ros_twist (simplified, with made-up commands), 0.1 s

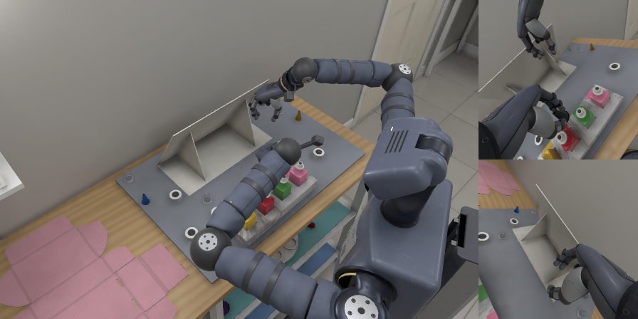R 489 -350 1111, 0 0 -100, 100 9 0, 41, tips 15 19 124, 24 75 126, 6 75 126, -10 40 66, -21 39 59. L 386 -194 1057, -8 -7 -99, -73 68 2, 11, tips 16 -34 124, 24 -60 125, 7 -60 125, -10 -42 56, -22 -42 51. Base. Camera 159 584 1985, 28 -61 -74, -91 -42 1

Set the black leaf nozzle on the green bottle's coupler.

right_twist: {linear: {x: 0.000, y: 0.000, z: 0.000}, angular: {x: 0.00, y: 0.00, z: 0.00}}
right_gripper: {position: 0.041}
right_thumb: {thumb_x: 0.000, thumb_y: 0.000, thumb_z: 0.000}
right_index: {index_x: 0.000, index_y: 0.000, index_z: 0.000}
right_middle: {middle_x: 0.000, middle_y: 0.000, middle_z: 0.000}
right_ring: {ring_x: 0.000, ring_y: 0.000, ring_z: 0.000}
right_little: {little_x: 0.000, little_y: 0.000, little_z: 0.000}
left_twist: {linear: {x: -0.046, y: -0.107, z: -0.084}, angular: {x: -0.09, y: 0.00, z: -0.63}}
left_gripper: {position: 0.000}
left_thumb: {thumb_x: 0.000, thumb_y: 0.000, thumb_z: 0.000}
left_index: {index_x: 0.000, index_y: 0.000, index_z: 0.000}
left_middle: {middle_x: 0.000, middle_y: 0.000, middle_z: 0.000}
left_ring: {ring_x: 0.000, ring_y: 0.000, ring_z: 0.000}
left_little: {little_x: 0.000, little_y: 0.000, little_z: 0.000}
cmd_vel: {linear: {x: 0.000, y: 0.000}, angular: {z: 0.00}}
